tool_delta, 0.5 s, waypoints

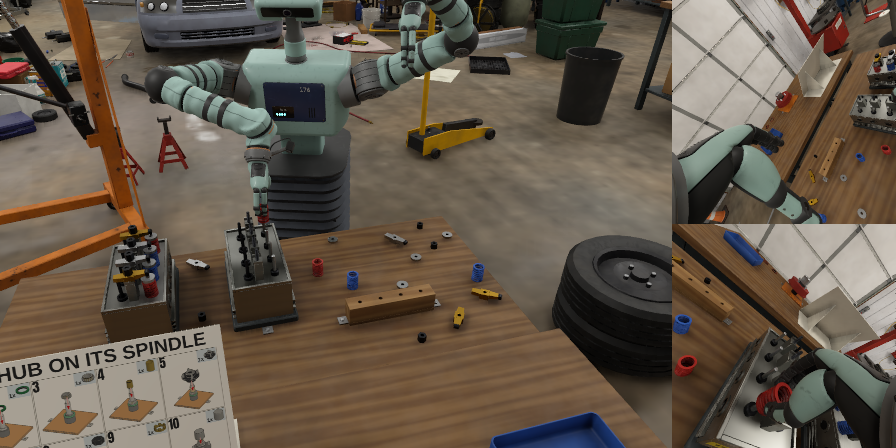R -182 644 1096, 0 100 -1, -2 -1 -100, 20, tips 13 22 104, 17 55 106, 3 56 105. L 154 298 1168, 0 100 0, 9 0 100, 81, tips 13 10 103, 18 -89 104, 3 -90 105. Base. Camera 834, 0 53 85, 100 1 0

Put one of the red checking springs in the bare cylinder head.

R500501539500500500485t500512497i500492498m500495498 L500500500 B500500500
